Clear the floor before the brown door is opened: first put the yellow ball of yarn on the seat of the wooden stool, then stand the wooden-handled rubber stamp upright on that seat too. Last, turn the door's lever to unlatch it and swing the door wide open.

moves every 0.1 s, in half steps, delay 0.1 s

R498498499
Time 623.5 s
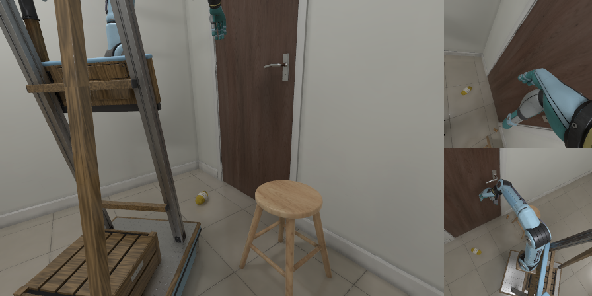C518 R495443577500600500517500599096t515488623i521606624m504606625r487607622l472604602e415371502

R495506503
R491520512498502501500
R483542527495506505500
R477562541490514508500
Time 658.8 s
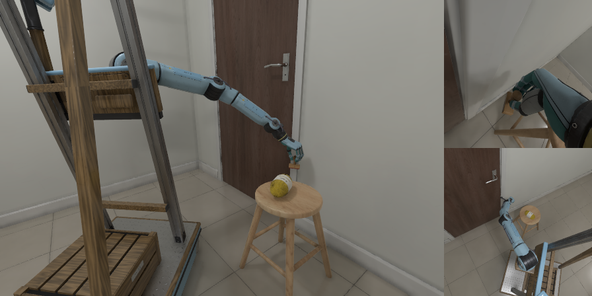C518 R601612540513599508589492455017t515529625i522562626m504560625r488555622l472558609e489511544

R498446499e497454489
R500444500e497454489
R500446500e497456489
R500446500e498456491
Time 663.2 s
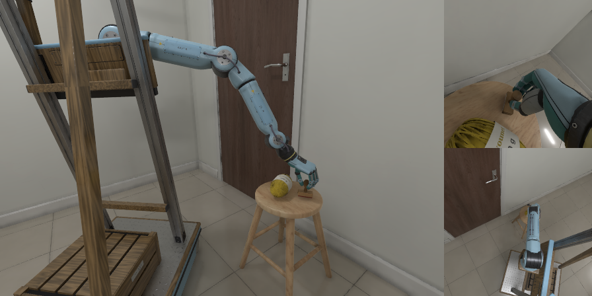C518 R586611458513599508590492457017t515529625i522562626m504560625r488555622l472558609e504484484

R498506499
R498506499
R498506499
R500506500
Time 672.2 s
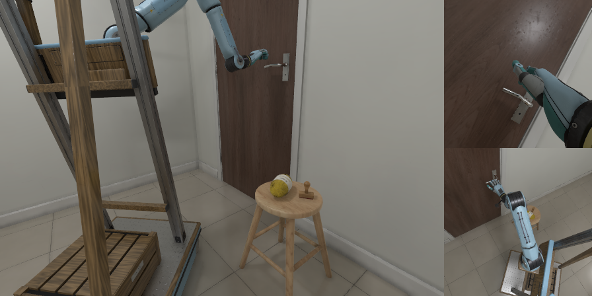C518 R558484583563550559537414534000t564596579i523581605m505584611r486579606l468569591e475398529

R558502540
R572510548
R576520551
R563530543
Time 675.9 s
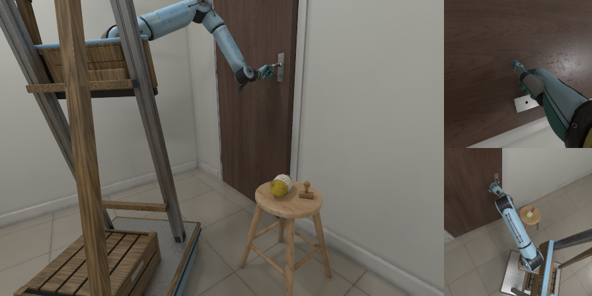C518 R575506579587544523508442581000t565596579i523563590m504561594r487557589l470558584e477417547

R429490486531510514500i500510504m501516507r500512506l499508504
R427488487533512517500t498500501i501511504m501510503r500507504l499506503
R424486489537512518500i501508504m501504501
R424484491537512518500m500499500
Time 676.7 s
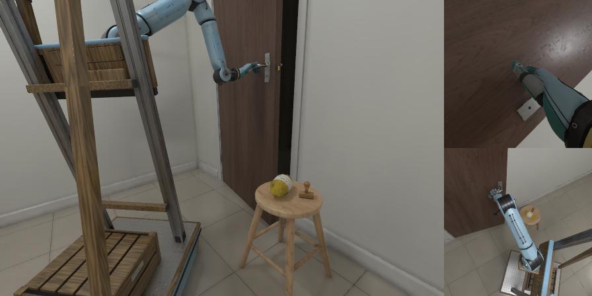C518 R548501576580551530531420551000t565595580i524587607m505585611r486578606l468570592e472405543

R452486496527508509500i500495499
R456486495525508508500i500495499m500499500r500500499l500499500
R462488496521508507500t498501500i500496499l500499500
R464488495519506507500i500496499
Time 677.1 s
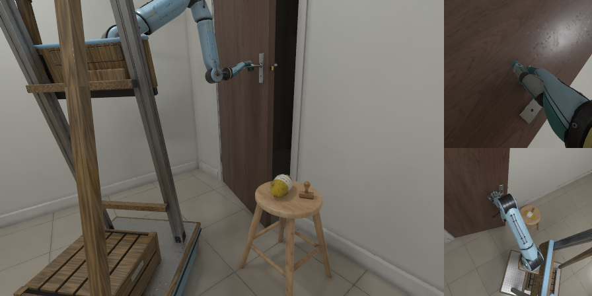C518 R540498576579551535539415537000t565595580i524582606m505584611r487578606l468569591e471403542

R464488495517506506500l501498500
R465486493515506504500i500501500r500500501
R465488493512506503500t500500499
R467490493510506503500t501500500
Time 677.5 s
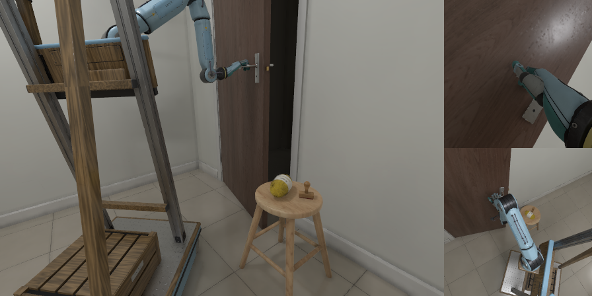C518 R534497575578551537543414527000t563596580i524579605m505584611r487578605l469568591e470401541

R470494494
R474496495504504501500l499501500
hold
R490498499
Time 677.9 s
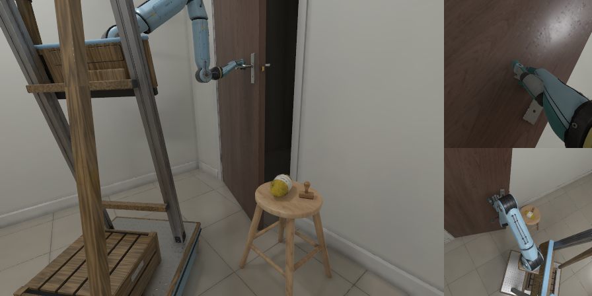C518 R529496574578550537545413522000t564596580i524580605m505584611r487578606l469568591e468400542

hold
hold
hold
R499480498
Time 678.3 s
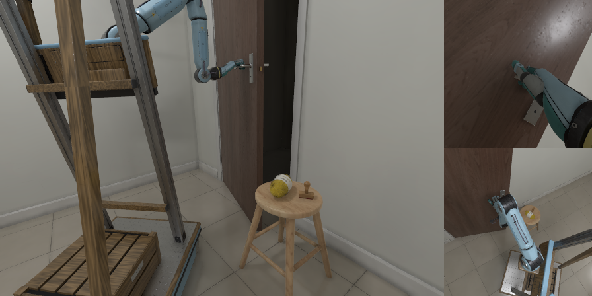C518 R528496574579550536545413521000t564596580i524580605m505584611r487578606l468568591e468400542

R499458498e483462477
R495426495m500501500
R493406486504496499500
R485400455511486499500
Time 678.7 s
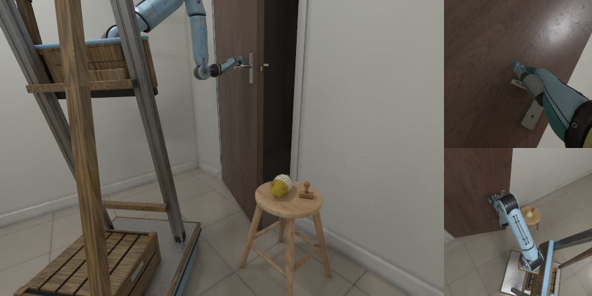C518 R527490574578550536546413521000t564596580i524580605m505584611r487578606l468568591e466395539

R479410420516476500500
R481432392520466501500
R491452376522460504500
R510470368523458506500
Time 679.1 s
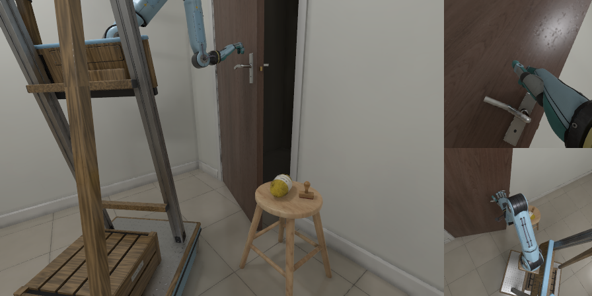C518 R525475563574547549543412519000t564596580i524580605m505584611r487578606l468568591e461382526

R527478364522458510500
R552480371520460511500
R572480380517462513500
R594476400513464512500
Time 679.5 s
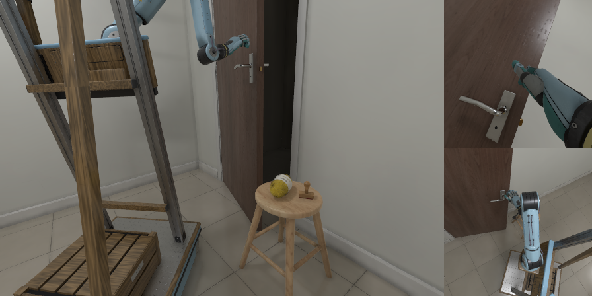C518 R528470542557542571542411518000t564596580i524580605m505584611r487578606l468568591e468382509

R611472423511466513500
R624466454507468512500
R629458480503468511500
R627452512500466508500
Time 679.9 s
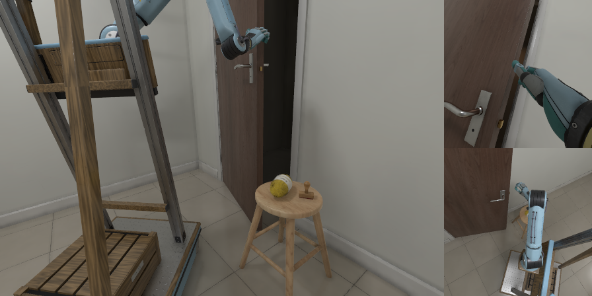C518 R546465528537540584545413521000t564596580i524580605m505584611r487578606l468568591e476388498

R620448539499466504500
R606446569496464499500
R590446590493462496500
R565446606490458491500
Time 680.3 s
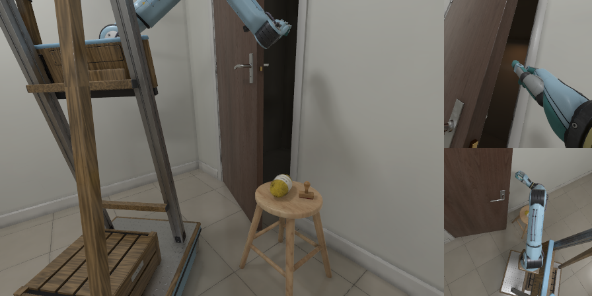C518 R567458533516542589543415532000t564596580i524580605m505584611r487578606l468568591e484396497

R543450614490458489500
R519454617491458485500
R499460615489458485500
R480464610490460483500
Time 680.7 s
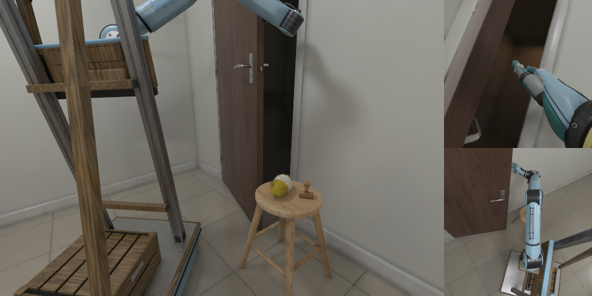C518 R576449551495547588528416547000t564596580i524580605m505584611r487578606l468568591e490406502

R463468602488464482500
R448476580491474485500
R441482553495484488500
R443490522498494493500
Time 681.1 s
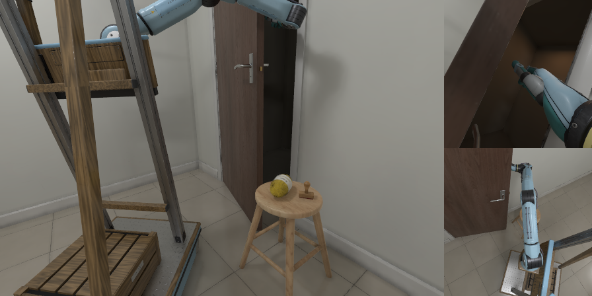C518 R570445569481555582508418557000t564596580i524580605m505584611r487578606l468568591e491411510

R450492501
R455494490501498496500
R456492486502498494500
R450492485502496492500
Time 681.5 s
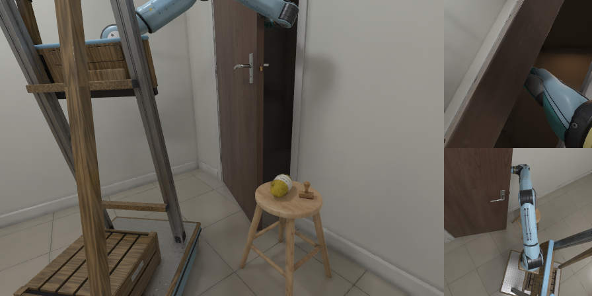C518 R562444571481556581504418558000t564596580i524580605m505584611r487578606l468568591e486403513

R442488483500496492500t501500499
R428486481501496488500t505497499
R416484480502496486500t506497499
R402484479502494484500
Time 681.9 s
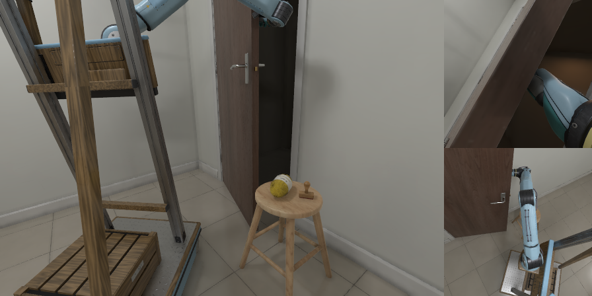C518 R553442569482556581499418557000t560598580i524580605m505584611r487578606l468568591e480396513

R390482478502494484500
R377480480503492482500t505498500e427422473
R368478484503492482500t505498500e420422467
R362478491501490480500t506497500e413426469
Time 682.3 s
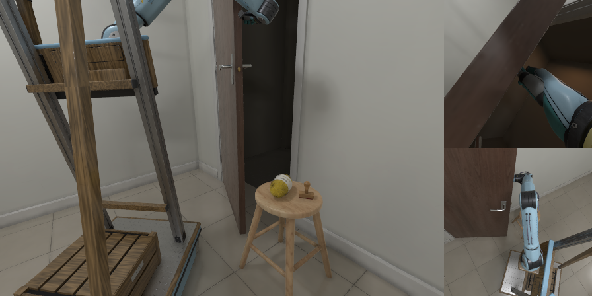C518 R535440565485556581490417555000t562597579i524580605m505584611r487578606l468568591e469384511

R358480498501490482500
R358482506501490482500
R360482513500492484500
R363482520500492484500t499500500
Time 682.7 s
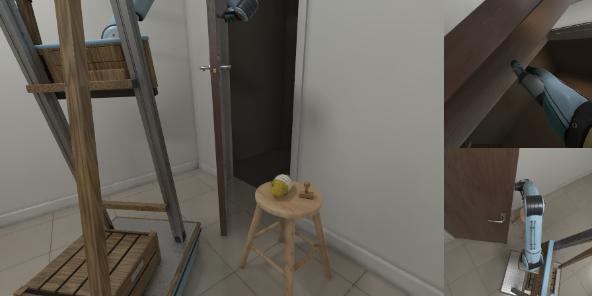C518 R511437565487557581477419553000t567594580i524580605m505584611r487578606l468568591e453371507

R363482524500490485500t497502500
R364484531498490485500t498501500
R365484535497490487500t498501500
R366484539497492487500
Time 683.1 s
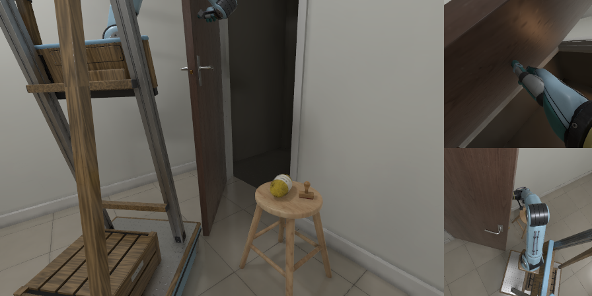C518 R487434569489558581467421552000t565595579i524580605m505584611r487578606l468568591e436363504

R365486541497490487500
R367486544497492487500
R368488546495490488500
R370488549494492490500t501500501
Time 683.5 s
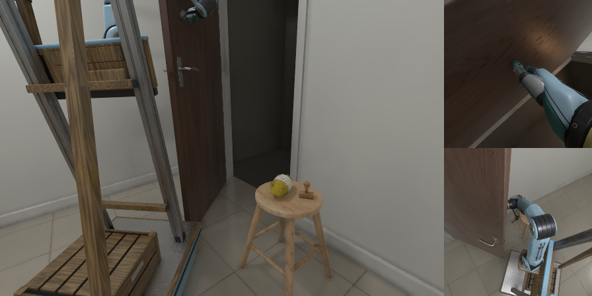C518 R464432576489560579458425551000t564596579i524580605m505584611r487578606l468568591e419357499

R370488549494492490500
R370488549494492490500
R368490546494490490500
R369490544494490492500t502499500
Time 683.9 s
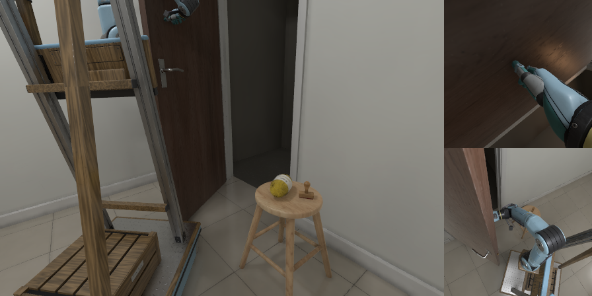C518 R442431585489564576451430551000t564596581i524580605m505584611r487578606l468568591e405355492

R369492542491492494500t502499499
R369490542491492494500t500500499
R369492542491492494500t500500499
R373492543491492494500
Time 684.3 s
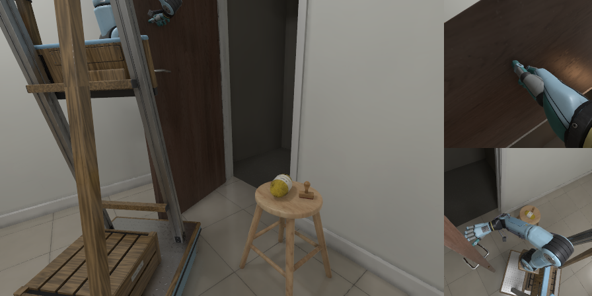C518 R419430593488568572445434552000t565596580i524580605m505584611r487578606l468568591e395355484

R381494545491492494500
R395494545491494494500
R406494544493494496500
R421494541493494496500
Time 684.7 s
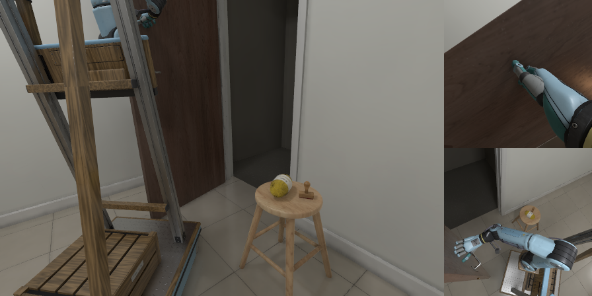C518 R398429601487572568440440553000t565596580i524580605m505584611r487578606l468568591e392356480

R432496540492494498500
R443496537
R450498533494498498500
R458496528495498497500
